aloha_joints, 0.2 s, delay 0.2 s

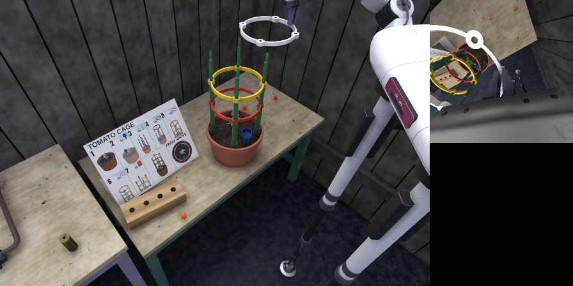R joints 5 120 -79 72 -62 108 47, 664 328 616, -1 0 -100, 47 -88 -1, 6. Torso joints 683. Base. Camera -490 553 1153, 67 5 -74, 7 -100 0
[0.081, 2.102, -1.378, 1.262, -1.089, 1.887, 0.828, 0.06, 0.683, 0.000, 0.000, 0.000]

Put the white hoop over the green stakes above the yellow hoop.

[-0.173, 2.119, -1.410, 1.177, -1.096, 1.900, 0.785, 0.00, 0.683, 0.000, 0.000, 0.000]
